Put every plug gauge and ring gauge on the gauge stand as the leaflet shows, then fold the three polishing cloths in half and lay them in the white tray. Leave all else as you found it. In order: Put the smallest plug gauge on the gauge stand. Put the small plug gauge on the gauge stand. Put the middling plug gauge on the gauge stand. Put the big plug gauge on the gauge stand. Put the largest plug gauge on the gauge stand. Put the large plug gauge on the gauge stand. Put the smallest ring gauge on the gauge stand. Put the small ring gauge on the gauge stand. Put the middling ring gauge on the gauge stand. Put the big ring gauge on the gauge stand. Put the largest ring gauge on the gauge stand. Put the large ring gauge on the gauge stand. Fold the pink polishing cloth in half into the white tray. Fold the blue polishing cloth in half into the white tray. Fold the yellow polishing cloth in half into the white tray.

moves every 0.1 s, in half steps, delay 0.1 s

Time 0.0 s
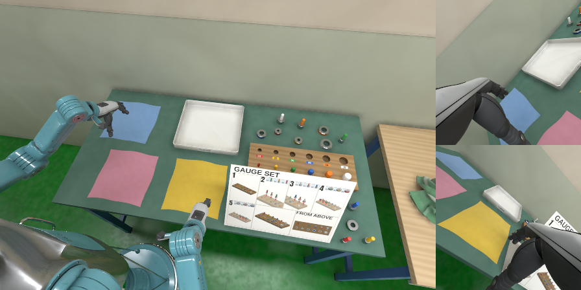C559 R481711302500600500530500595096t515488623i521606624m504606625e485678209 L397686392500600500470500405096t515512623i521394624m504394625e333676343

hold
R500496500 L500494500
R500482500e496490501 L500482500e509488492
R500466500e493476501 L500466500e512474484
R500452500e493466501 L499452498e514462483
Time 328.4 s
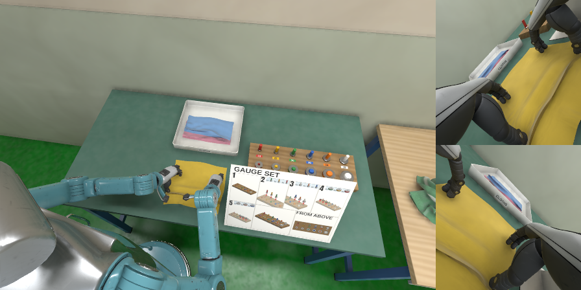C559 R493745343505600501531498595073t515501625i521589626m504589625e489716249 L446745352502600501454502411073t515499624i521411625m504411625e361709331

Lt501500500
R500500497t500500499 L500500500
R500494497i500498500m500497500 L500496500t500499500i500503500m500503500
R501490499t500506500i500492500m500492500 L500492500t500493500i500509500m500508500
R500490500t500512500i500489500m500488500 L500490500t500488500i500513500m500512500
R500494500t500513501i500489500m500488500 L499492501t500488500i500512500m500512500
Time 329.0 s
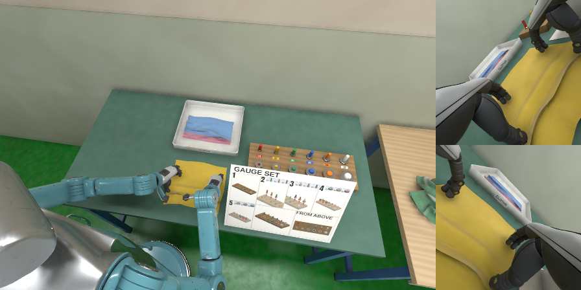C559 R493743342505600501531497595065t515504624i521584626m504584625e489716249 L446744352502600501454502411064t515495624i521416625m504416625e361709331

R500496500t500512500i500488500m500488500 L500496500t500489500i500511500m500512500
Rt500510500i500495500m500495500 L500498500t500490500i500505500m500504500
Rt500509500i500495500m500496500 Lt500491500i500504500m500504500
R500500497t500507499i500493499m500496499 Lt500494499i500506499m500503500
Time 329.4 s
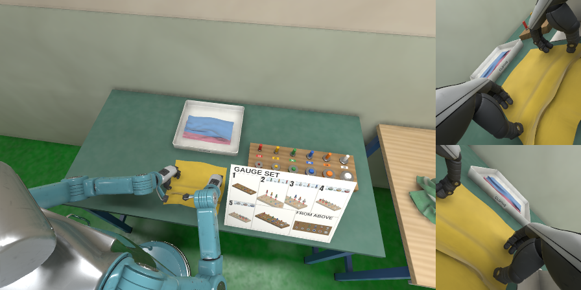C559 R493743342505600501531497595038t515519624i521573626m504572625e489716249 L446743352502600502454503411038t515481625i521428625m504427625e361709331

Rt500499500i500498500m500498500 Lt499500500i500501500m500502500
Rt500503500i500497500m500499500 L500500497t500496499i500502500m500501500
Rt500500501i500502500m500501500 Lt501485497i499508498m500504499
R499500499t500501500 Lt500497500i500501500m500501500
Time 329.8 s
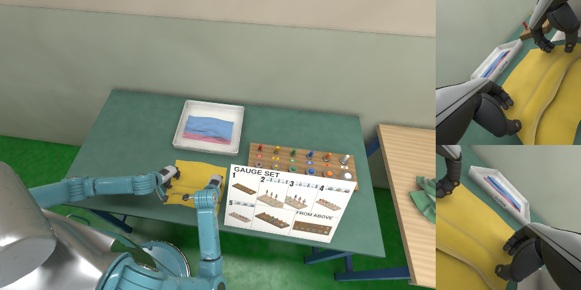C559 R493743342505600501531497595031t515523624i521569626m504570625e489716249 L446743352503600502454503411030t515476624i521431625m504430625e361709331

Lt500503501i500497501m500499501
R500502497 L500502500m500498501
hold
R500504500 L500504500t500502500
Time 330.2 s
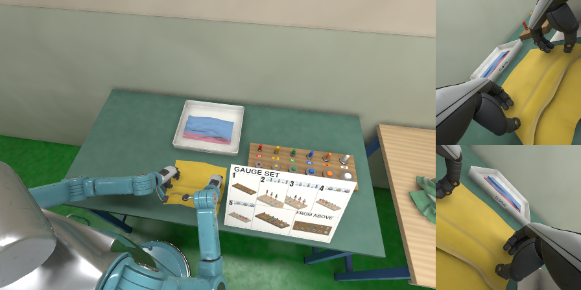C559 R493743342505600501531497595032t515523624i521570625m504570625e489716248 L446743352503600502454503411030t515475624i521431626m504430625e361709331

R500506500 L500506500i500499500
R500508500 L500508500
R500508500 L500508500
R500508500 L500508500
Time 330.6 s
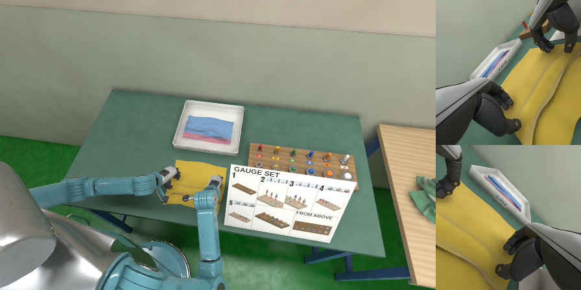C559 R493744342505600501531497595032t515523624i521570625m504570625e489716248 L446744352502600502454503411031t515476624i521430626m504430625e361709331

R500506500 L500506500
R500504500
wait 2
Rt500502500i500499500 Lt500499500i500502500m500501500
R501504501t500506499i500497499m500499499 L500504503t501495499i500505499m500502499
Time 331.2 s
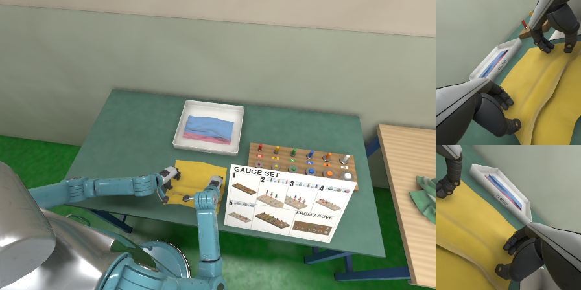C559 R493745342505600501531497595032t515523624i521570625m504570625e489716248 L446745352503600502454503411031t515476624i521430626m504430625e361709331

R501502504t500501500i500499500m501500500 L501504504t501491498i500507498m500504499
R503502506t500504499i500499500m500499500 L501504507t501490498i500506498
R504502507t500501500 L501502507
R503502506t500505500i500496500m500496500 L503502506i500502500m500502500
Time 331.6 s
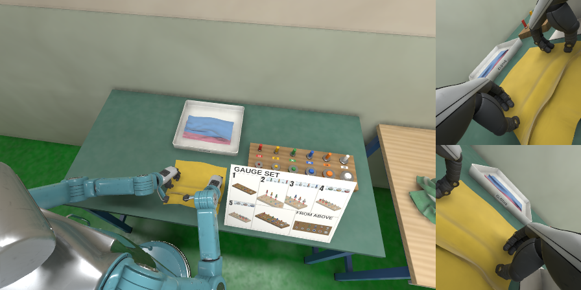C559 R493745342505600501531498595030t515524624i521569625m504569625e489716249 L446745352502600502454502411018t516469623i521437624m504434624e361709331

R500502506 L503500506t500496500i500502500
R503502506i500496500m500496500 L503500506m500501500
R503502506t501501500i500496501m500496501 Lt500497500i500502500m500501500
R503504506t501504499i500499500m500501500 L501500504t500497500i500503500m500502500
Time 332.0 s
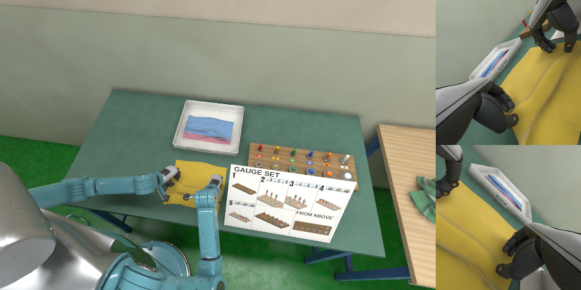C559 R494745343505600501531498595025t514524625i521564625m504565625e489716250 L447745353502600502454503411013t516466623i521439624m504436624e361709331

R503504506t501509498i500497499m500499499 L500500506m500502500
R503502506t501502500i500499500m500499500 L503502506t500497499i500503500m500503500
Rt501506499i500497500m500498500 L501502504t500497499
R500502503t501507499i500495499m500497500 Li500502500m500502500
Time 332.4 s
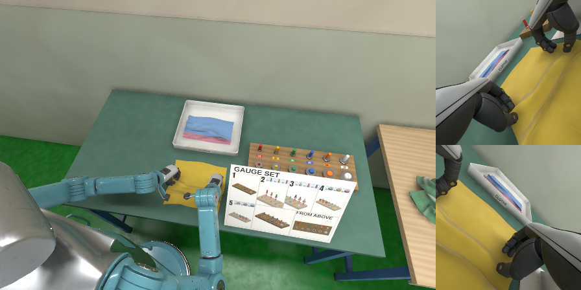C559 R494745344505600501531498595022t515525624i521562625m504564625e489716250 L447745354502600502454503411007t516463622i521442624m504439624e361709331

Rt501511498i499493498m500496499 Lt500498500i500502500m500502500
hold
Rt501507498i500496499m500497499 Lt500498500i500502500m500502500
Rm500498500 Lt500497500
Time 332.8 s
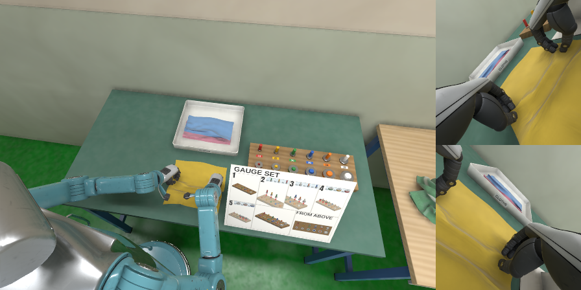C559 R494745344505600501531498595008t516534623i520555624m504560624e489716250 L447745354503600502454503411004t516461622i521444624m504440624e361709331

Rt500503499i500498500m500498500 Lt499498500
Ri500498500 Lt499500500m500501500
Rt500502500 Lt499501500i500501500
R500500500t500504499i500497499m500498499 Lt499503501i500499500
R500498500m500498500 L500498500t499503501m500499500
R500494500t500502500i500498500m500499500 L501494499t500503501i500498501m500499501
R501490499t499495501i500507501m500506501 L501490499t500508501i500493501m500493501
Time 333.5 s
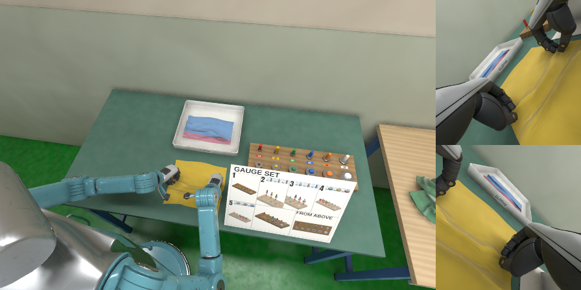C559 R494744344505600501531497595002t516538622i521553623m504557624e489716250 L447745354502600502454503411005t515463623i521443624m504442624e361709331

R500488497t499483502i500519502m500516501 L500488497t500516501i500484501m500485501
R499490496t499478502i500523502m500516501 L499488496t500519501i500481500m500484500
R499490496i500518500m500515500 L499490496t500515500m500487500
R499492496i500509500m500508500 L499492496
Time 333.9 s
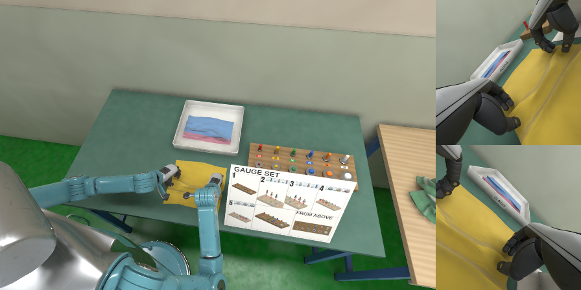C559 R494742344505600501531497595036t515521624i521572626m504572625e490715250 L447742354503600502454503411038t515479625i521426625m504427625e362708332

R499494496 L499494496
R500498494 L499498496
R500500494 L499500496
R497500494 L499500493
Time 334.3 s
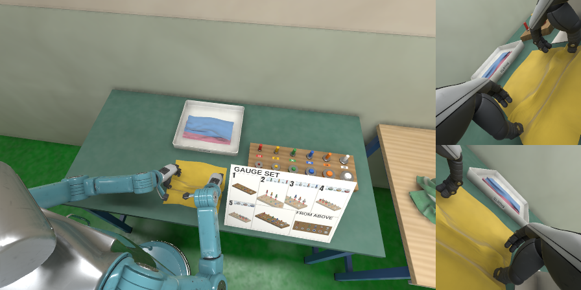C559 R494741343505600501531497595048t515515624i521578626m504578625e490715250 L446741353503600502454503411047t515485624i521422625m504422625e362709331

R499500496
R499500496 L499500496
hold
hold
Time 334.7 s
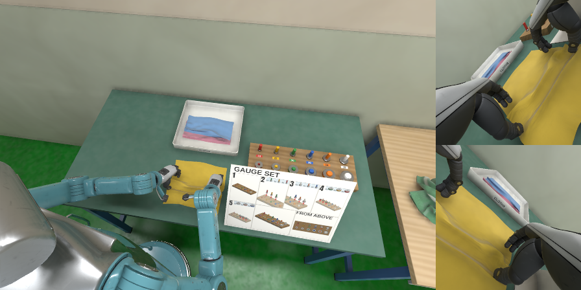C559 R493741342505600501531497595048t515515624i521578626m504578625e490715249 L446741352503600502454503411047t515485624i521422625m504422625e361709331

hold
Rt500505500i500496500m500496500 L500500503t500495500i500504500m500504500
R500500503t501506500m500499500 L500500506t500494500i500505500m500505500
R501502504t501517497i500489498m500495499 L501500507m500505500
R501502504t500502500i500498500m500499500 L501502507t500496500i500505500m500505500
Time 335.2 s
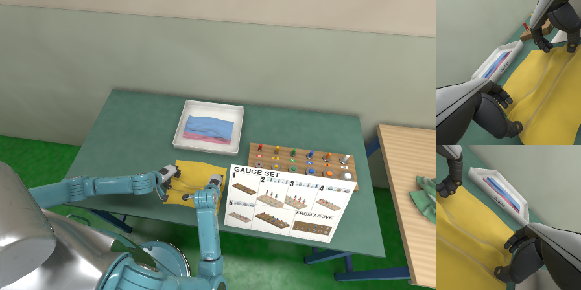C559 R493741342505600501531497595037t516522624i521573625m504576625e490715249 L446741353502600502454503411038t515480624i521426625m504427625e361709331

R500502506t500497500i500501500m500498500 L501504507t500497500
R500504506 L501506507t500493499i500505499m500503499
R500508503 L501508504t499500500i500501500m500501500
R500510500 L501510501t500495499i500503499m500502499
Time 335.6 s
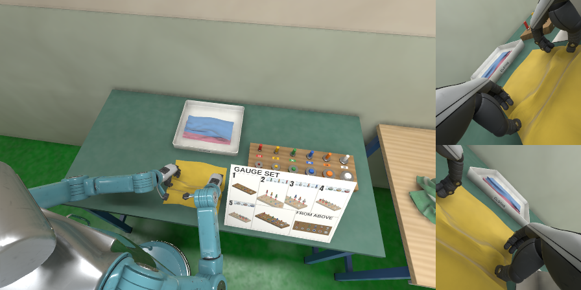C559 R493742343505600501531497595038t515520624i521573625m504574625e490715250 L446742354502600502454503411029t516475624i521431625m504430625e361709332

R500512500 L500510500t501487497i500509498m500505499
R500510500 L500510500t500498500i500501500m500501500
R500508500 L500510500t499505501i500496501m500498501
R500506500 L500506500
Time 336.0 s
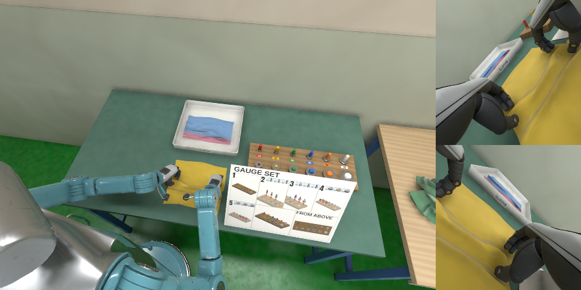C559 R493744343505600501531497595039t515520624i521574625m504574625e489716249 L447745354502600502454503411023t515471623i521433625m504432625e361709331

R500504500 L500502500t500505501i500497501
Lt500504501
hold
Rt500500501
Rt500502500i500498500m500498500 Lt500499501i500503500m500503500
R501502501t500504500i500495500m500496500 Lt500496500i500505500m500505500
R503502503t500505500m500496500 L500502503i500505500
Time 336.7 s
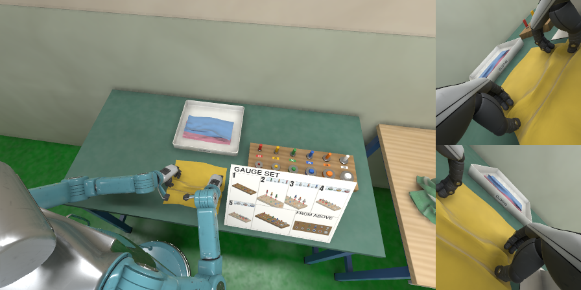C559 R493745343505600501531497595037t515520624i521573625m504573625e489716249 L447745354503600502454503411027t515474624i521432626m504432625e361709331

R503502506i500495500m500496500 Lt500495500i500506500m500505500
R503502506t500505500i500495500m500496500 L501502507i500506500m500505500e498494507
R503502506t500501500i500495500m500496500 Lt500499500i500506500m500505500
R501502507i500495500m500496500 L501504507i500506500m500505500
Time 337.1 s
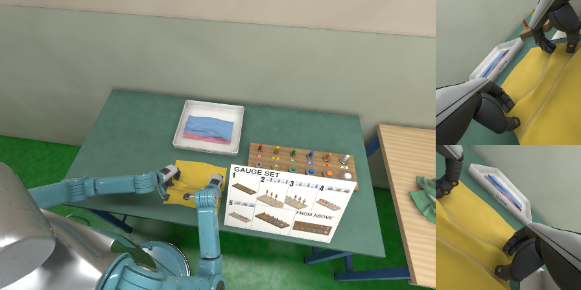C559 R494745343505600501531498595031t515521625i521567625m504568625e489716250 L447744354502600501454502411019t515472625i521438626m504437625e361709331

R501502507i500495500m500496500 L501504504i500506500m500505500
R503502506i500495500m500496500 L501504504i500506500m500505500
R503502506i500495500m500496500 L501504504i500506500m500505500
R503502506i500495500m500496500 L500504506i500507499m500505500
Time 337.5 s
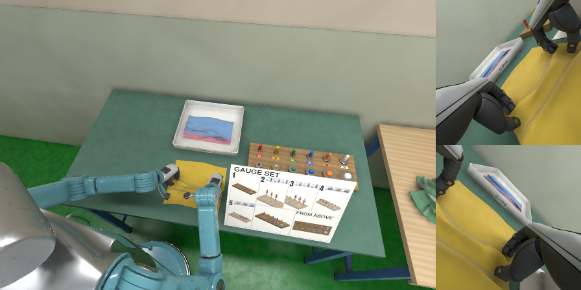C559 R494744344505600501531498595027t515519625i521560625m504563625e489716251 L447745355502600501454502411013t515473625i521446626m504444626e361708332

R501502507i500495500m500496500 L500504506i500507498m500506499
R501502507i500495500m500496500 L501504507m500506499
R501502507i500494500m500495500 L501504507t500498499m500505499
R503502506i500494499m500495500 L501504507t500492499m500499500
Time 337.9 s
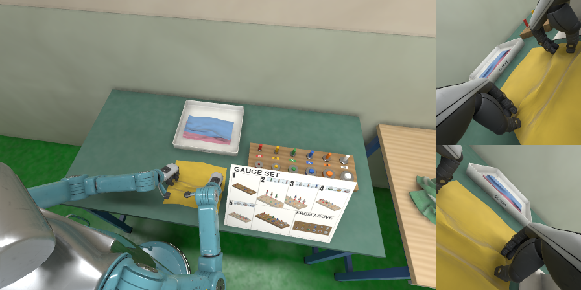C559 R494744345505600501531498595022t515519625i521554626m504558625e489716252 L447744356502600501454502411008t515476625i521453624m504451625e362708332

R503502506i500494499m500495500 Lt500487497i499502499m500500499
R501502507i500495499m500495500 L501502507t501485497i499503499
R501502507m500495500 L500502506
R501502507m500495500
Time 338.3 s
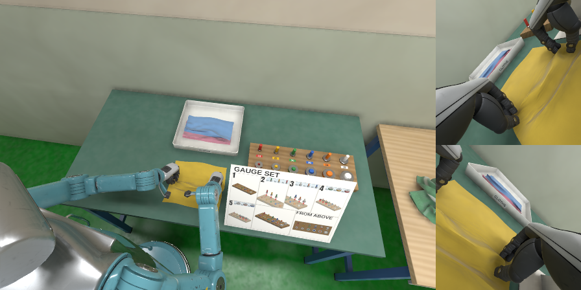C559 R494745346505600501531498595016t515518625i521548625m504551625e489716253 L447745357502600501454502411000t515467624i521453624m504451624e362708332

R503502506t501508499i500501500m500500499 Lm500501500
R503502506t501512498i500498499m500499499 Li500504498
Rt501515498i499496499m500499499
Lm500501500
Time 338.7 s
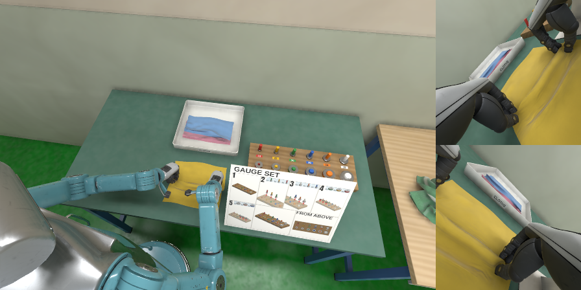C559 R495745347505600501531498595009t515523624i521547624m504549624e489715254 L447745357503600502454503411000t515467624i521453625m504452624e362708332

Ri499496499m500498500
Rt500508498i500496498m500497499 Lt500494499
Rt500507499
hold
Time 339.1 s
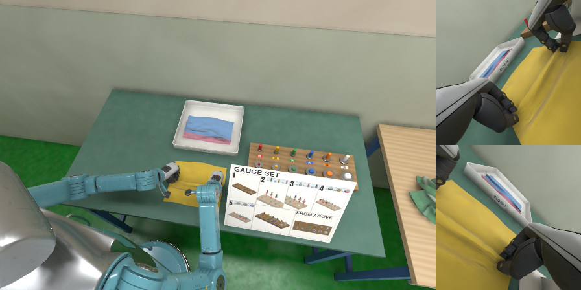C559 R495745347505600501531497595001t516530624i521546624m504547624e489715254 L447745357502600502454503411000t516466624i521452625m504453624e362708332

Li499506498
hold
Lm500501500
Lt500493498
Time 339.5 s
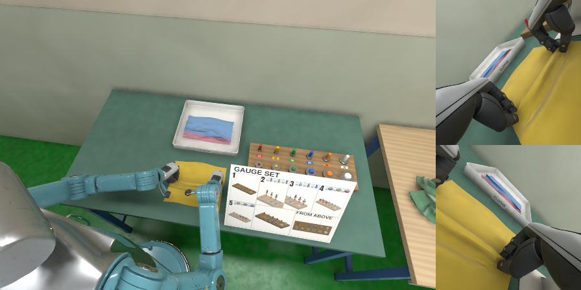C559 R495745347505600501531497595001t516530624i521546624m504547624e489715254 L447745357503600502454503411000t515466624i521453625m504453624e362708332

R500500500t500508498i499494498m500498500 L500500500t501491497i499507497m500502499
R500496500 L500496500t501490497
R500492500t500509498m500497499 L501494501
R500490500t500510498m501496499 L501492501
R499490501 L500490500
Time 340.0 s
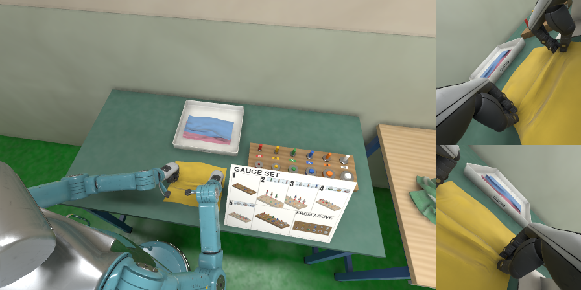C559 R495744347505600501531497595001t516530624i521546624m504546625e489715254 L447744357502600502454503411000t516466624i522453625m504454624e362708333

R499488501 L497488500
R497486500 L497486500
R497486500 L497486500
R496486501 L496486501
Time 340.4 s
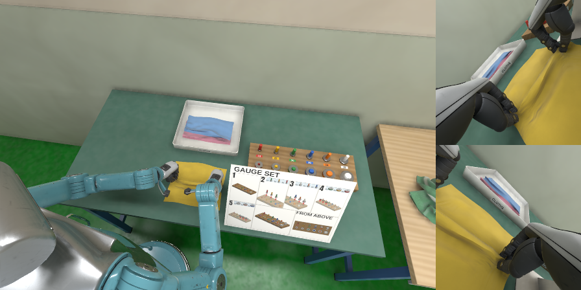C559 R494741347505600501531497595000t516530624i521546624m505546625e490715255 L447741357503600502454503411000t516466624i522453625m504454624e362707333

R496486501 L496486501
R496486501 L497484500
R497486500 L497486500
R497488500 L497490500
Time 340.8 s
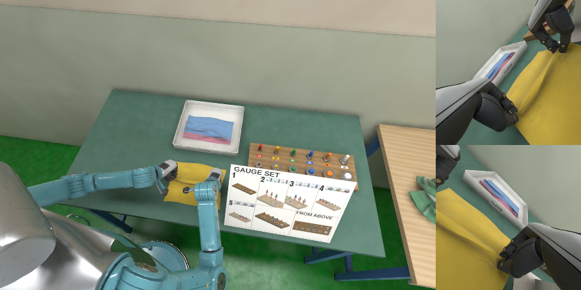C559 R493738348505600501531497595000t516530624i521546624m505546625e490715256 L446738357503600502454503411000t516466624i522453625m504454624e362706334

hold
L499498501
hold
L500500500
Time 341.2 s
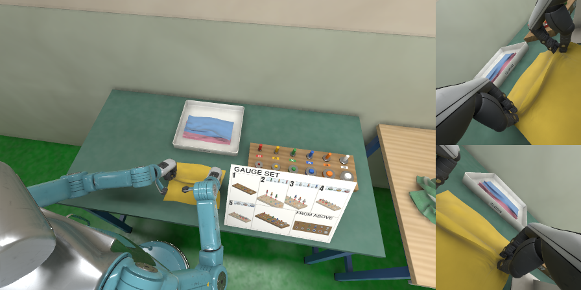C559 R493737348505600501531497595000t516530624i521546624m505546625e490715256 L446737357503600502454503411000t516466624i522453625m504454624e361706334

hold
R499494501 L500494500501500499500
R497482503501500499500 L496484501503500497500
R494474503506500497500 L493476501503500497500
R493472501506502497500e507496502 L493472501503500497500
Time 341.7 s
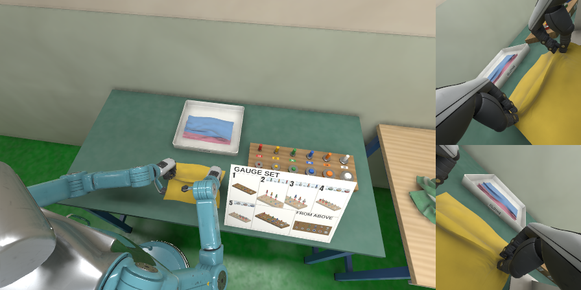C559 R493734348506600503531495595000t516530624i521546624m505546625e490715257 L445734357504600503454505411000t516466624i522453625m504454624e361706335

R494474503504502496500 L496470501506500497500
R496472504504500496500 L496472501506500497500
R494472503506500497500 L493472501506500497500
R494472503506500497500 L493472501504500496500e493492513
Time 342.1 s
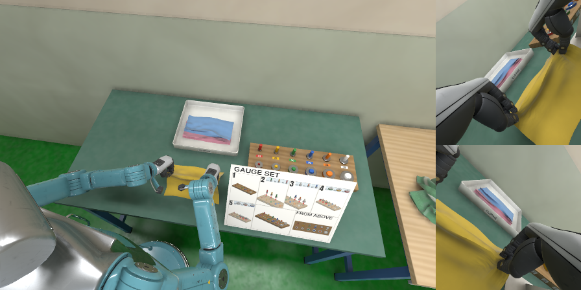C559 R492728349509599507531491595000t516530624i521546624m505546625e491714258 L444728358506600507454509412000t516466624i522453625m504454624e360706336

R494472503504500496500 L494472503504502496500
R493472504504500496500 L494472503504502499500
R493472504504502496500 L494472503504500499500
R494472505504502496500 L496472504504500496500
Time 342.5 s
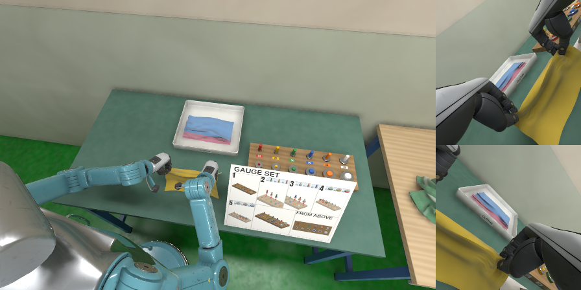C559 R490722350512599510531487594000t516531624i521546624m505546625e491713260 L443722358508599510454513412000t516466624i522453625m504454624e359704338

R497474508506500497500 L494474508504500496500
R497476511506500497500 L495474513506500497500
R498474518506500495500 L497474517507500496500
R498474524506500495500 L499474523509502495500
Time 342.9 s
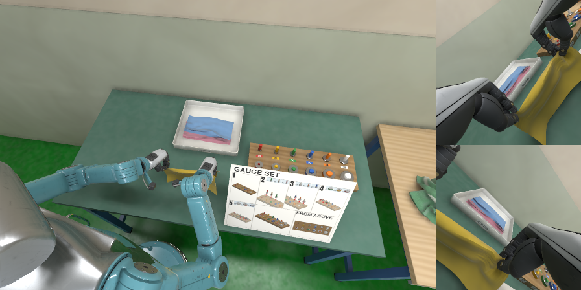C559 R490716352514598514531482593000t516531624i521546624m505546625e491713264 L442716361511598514454518413000t516466624i522453625m504454624e358703340

R499476528507500496500 L499476528509502495500
R502480531509500495500 L500480533507502496500
R505482534509500495500 L502482534506500495500
R503484535509500495500 L503484535507500493500
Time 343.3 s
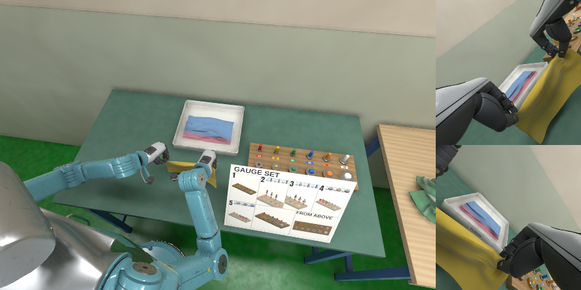C559 R490711359518596519530476592000t516531624i521546624m505546625e491711269 L442711368515597520454524415000t516466624i522453625m504454624e357701343

R503482535509500495500 L503484535509502495500
R502484534509498495500 L502484534509502495500
R503488527 L501488527
R501494513503500497500t500510497 L501494513503500497500
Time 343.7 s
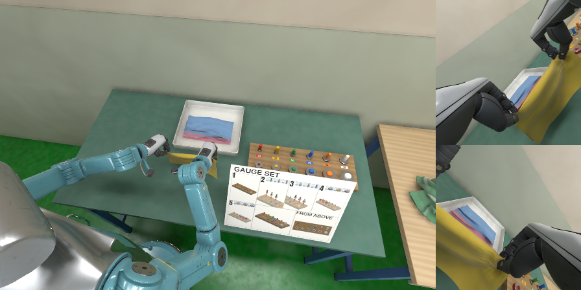C559 R491708366521595525529470591000t516531624i521546624m505546625e490710274 L443708375519595524454530416000t516466624i522453625m504454624e355699345

hold
hold
R501500499
hold
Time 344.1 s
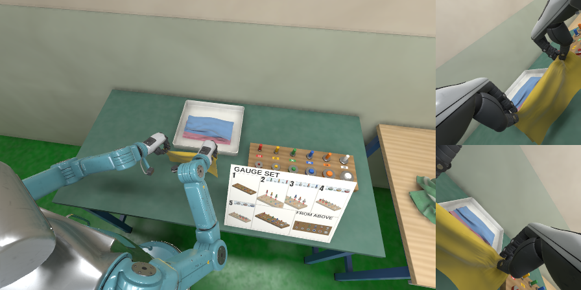C559 R491708367522594525529469591000t516531624i521546624m505546625e490710274 L443708375520595525454531417000t516466624i522453625m504454624e355699345

hold
R501500501
hold
hold
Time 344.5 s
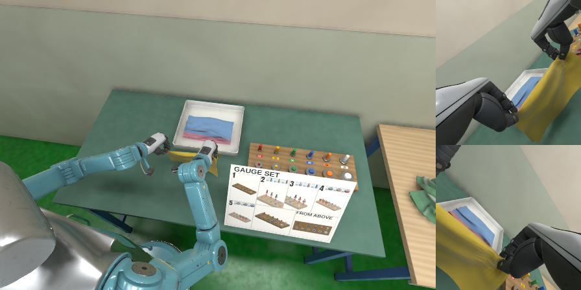C559 R491708367522594525529469591000t516531624i521546624m505546625e490710274 L443708375520595525454531417000t516466624i522453625m504454624e355699345

hold
hold
hold
hold
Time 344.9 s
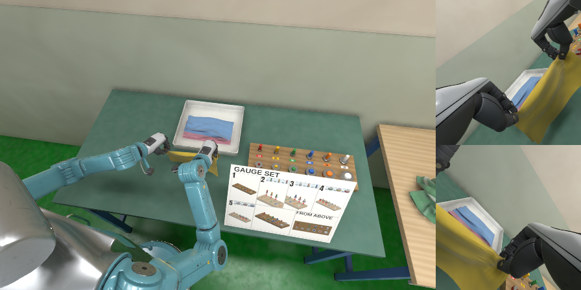C559 R491708367522594525529469591000t516531624i521546624m505546625e490710274 L443708375520595525454531417000t516466624i522453625m504454624e355699345

hold
hold
hold
hold
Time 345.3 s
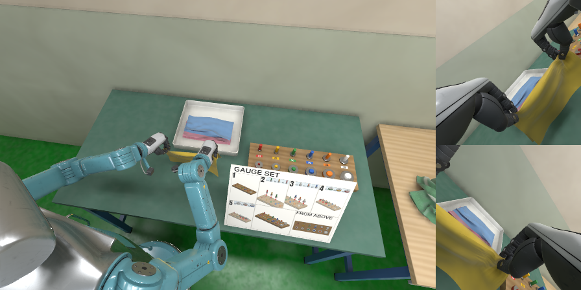C559 R491708367522594525529469591000t516531624i521546624m505546625e490710274 L443708375520595525454531417000t516466624i522453625m504454624e355699345

hold
hold
hold
hold
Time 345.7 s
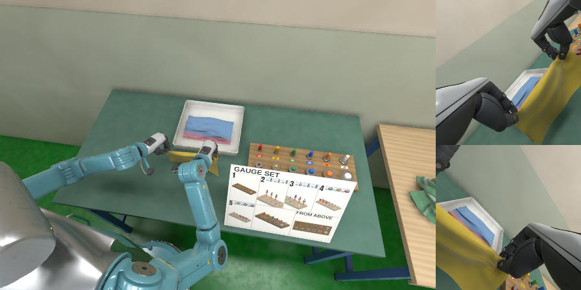C559 R491708367522594525529469591000t516531624i521546624m505546625e490710274 L443708375520595525454531417000t516466624i522453625m504454624e355699345

hold
hold
R504510499 L503510500
R507520499501500499500 L506520500501500499500e496502498
R509524497504500499500 L507524499504500499500
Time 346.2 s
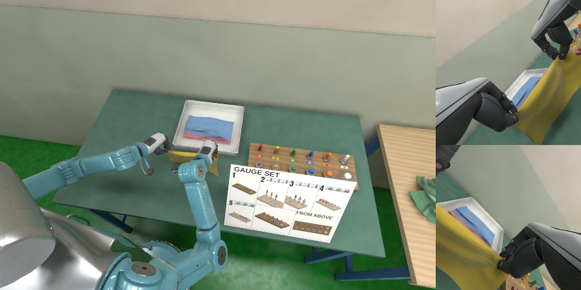C559 R492709367522594525529469591000t516531624i521546624m505546625e490711273 L444709375520595525454532417000t516466624i522453625m504454624e354700344

R509522497504500499500 L507522499
R509524497503500497500 L507524499503502497500
R508524500503500497500 L507524499503502497500
R507524499503500497500 L507524499503500497500
